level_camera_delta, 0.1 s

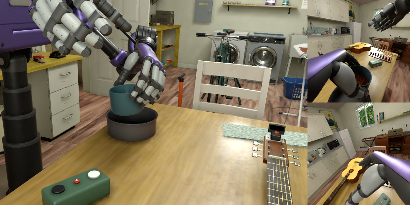R -89 46 645, 77 62 -11, -14 0 -99, 168, tips 26 -18 216, 37 182 218, 7 183 219, -22 184 213, -49 181 180. L -91 306 999, -45 75 -49, -60 16 78, 114, tips 26 -10 218, 36 -151 220, 6 -151 219, -22 -146 213, -48 -149 191. Camera 488, 1 32 95, 100 -4 0

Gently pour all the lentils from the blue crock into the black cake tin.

R500500500500500500500 L532495532506490486485t503475500i500512500m500510499r500500500
